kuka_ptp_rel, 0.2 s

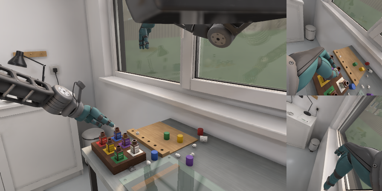R joints 58 8 -43 79 20 -90 39, 672 -44 420, 0 0 -100, 100 1 0, 96, tips 15 -12 123, 21 106 124, 4 106 125, -13 107 122. L joints -1 65 -46 107 98 -19 20, 350 190 138, -24 -78 -57, -94 6 32, 4, tips 15 -33 124, 16 -59 125, 7 -45 63, -11 -43 56. Torso joints 492. Camera -325 234 432, 93 -25 -27, -26 -96 -3

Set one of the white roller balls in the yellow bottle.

R: PTP_REL {A1 0.06, A2 -0.01, A3 0.03, A4 0.05, A5 0.03, A6 -0.11, A7 -0.01}
L: PTP_REL {A1 -11.34, A2 -7.02, A3 14.10, A4 -4.04, A5 14.26, A6 -6.23, A7 -23.39}
L: GRIP(0.0)
L: SET_middle({middle_x 0.0, middle_y -0.2, middle_z 2.1})
L: SET_ring({ring_x 0.8, ring_y 0.9, ring_z 2.0})
SET_torso({t1 -1.0})
